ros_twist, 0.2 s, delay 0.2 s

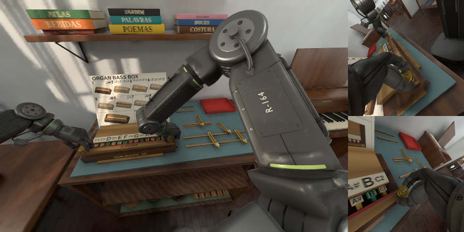R 451 -159 95, 0 0 -100, 22 -97 0, 33, tips 13 17 104, 20 62 105, 5 63 105, -8 34 55, -18 33 50. L 552 204 95, 0 0 -100, 37 93 0, 33, tips 13 -16 104, 20 -62 105, 5 -62 105, -8 -35 54, -18 -33 49. Base. Head -24 40. Camera 132 -33 520, 70 -31 -64, -41 -91 0

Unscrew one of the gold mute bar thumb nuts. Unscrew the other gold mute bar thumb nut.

right_twist: {linear: {x: 0.000, y: -0.002, z: 0.001}, angular: {x: 0.00, y: 0.00, z: 0.00}}
right_gripper: {position: 0.033}
right_thumb: {thumb_x: 0.000, thumb_y: 0.000, thumb_z: 0.000}
right_index: {index_x: 0.000, index_y: 0.000, index_z: 0.000}
right_middle: {middle_x: 0.000, middle_y: 0.000, middle_z: 0.000}
right_ring: {ring_x: 0.000, ring_y: 0.000, ring_z: 0.000}
right_little: {little_x: 0.000, little_y: 0.000, little_z: 0.000}
left_twist: {linear: {x: -0.003, y: 0.001, z: -0.001}, angular: {x: 0.02, y: -0.02, z: -0.03}}
left_gripper: {position: 0.033}
left_thumb: {thumb_x: 0.000, thumb_y: 0.000, thumb_z: 0.000}
left_index: {index_x: 0.000, index_y: 0.000, index_z: 0.000}
left_middle: {middle_x: 0.000, middle_y: 0.000, middle_z: 0.000}
left_ring: {ring_x: 0.000, ring_y: 0.000, ring_z: 0.000}
left_little: {little_x: 0.000, little_y: 0.000, little_z: 0.000}
cmd_vel: {linear: {x: 0.000, y: 0.000}, angular: {z: 0.00}}
head: {pan: 0.00, tilt: 0.00}
